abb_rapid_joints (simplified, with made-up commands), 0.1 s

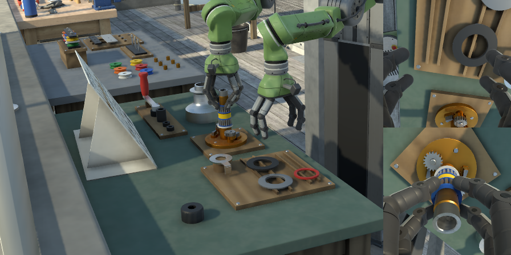R joints -27 23 46 26 141 116 -134, 567 47 129, 0 -1 -100, 53 -85 0, 12, tips 19 -15 146, 18 14 146, -18 14 146, -18 -15 146. L joints 8 7 58 30 141 117 -58, 574 271 110, 0 0 -100, 98 -18 0, 87, tips 19 52 146, 18 -52 147, -18 -52 147, -18 51 147. Torso joints 808. Base. Camera 1653 1378 686, -55 -76 -34, -79 61 -7
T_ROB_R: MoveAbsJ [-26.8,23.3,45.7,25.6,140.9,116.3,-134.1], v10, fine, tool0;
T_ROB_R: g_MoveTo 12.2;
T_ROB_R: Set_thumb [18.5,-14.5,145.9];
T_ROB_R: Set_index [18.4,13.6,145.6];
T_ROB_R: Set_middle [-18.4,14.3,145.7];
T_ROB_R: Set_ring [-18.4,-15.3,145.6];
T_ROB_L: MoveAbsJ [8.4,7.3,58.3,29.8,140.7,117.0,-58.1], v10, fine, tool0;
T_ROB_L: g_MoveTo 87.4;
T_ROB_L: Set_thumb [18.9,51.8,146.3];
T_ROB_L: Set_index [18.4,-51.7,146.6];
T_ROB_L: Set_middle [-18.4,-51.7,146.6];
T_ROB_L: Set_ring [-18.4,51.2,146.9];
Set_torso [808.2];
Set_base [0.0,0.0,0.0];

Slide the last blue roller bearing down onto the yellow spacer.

T_ROB_R: MoveAbsJ [-26.8,23.1,45.4,25.9,141.2,115.8,-133.8], v30, fine, tool0;
T_ROB_R: g_MoveTo 0.0;
T_ROB_R: Set_thumb [17.4,-3.2,141.4];
T_ROB_R: Set_index [19.4,-2.3,138.7];
T_ROB_R: Set_middle [-17.4,-3.0,138.5];
T_ROB_R: Set_ring [-17.4,1.5,138.4];
T_ROB_L: MoveAbsJ [8.4,7.3,58.2,29.8,140.7,117.0,-58.1], v10, fine, tool0;
T_ROB_L: Set_thumb [18.9,51.9,146.3];
T_ROB_L: Set_index [18.4,-51.7,146.4];
T_ROB_L: Set_middle [-18.4,-51.7,146.5];
T_ROB_L: Set_ring [-18.4,51.6,146.9];
Set_base [-0.1,0.0,0.0];
